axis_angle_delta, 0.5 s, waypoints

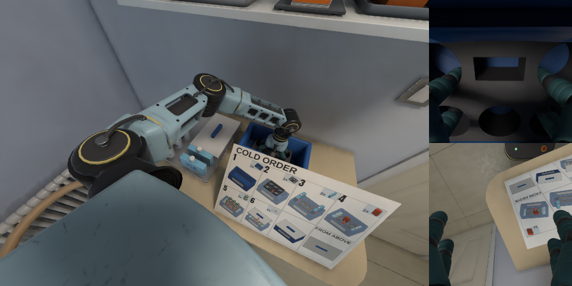R 353 -261 388, 0 0 -100, 0 100 0, 112, tips 19 -66 131, 19 66 131, -19 66 131, -19 -66 131. L 543 131 47, 0 0 -100, -28 96 0, 71, tips 20 42 131, 19 -45 131, -19 -44 131, -19 43 131. Base. Head 46 53. Camera 104 51 622, 42 43 -80, 72 -70 0

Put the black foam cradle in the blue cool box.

right position: 0.0 0.0 0.0; rotation: -0.91 0.42 0.01 0.1
left position: -0.1 0.5 -0.1; rotation: -0.56 0.00 -0.83 0.4; gripper: 6.9; thumb: 0.0 0.1 0.0; index: 0.0 -0.2 0.0; middle: 0.0 -0.2 0.0; ring: 0.0 0.1 0.0
base: 0.0 0.0 0.0
head: -0.1 0.0
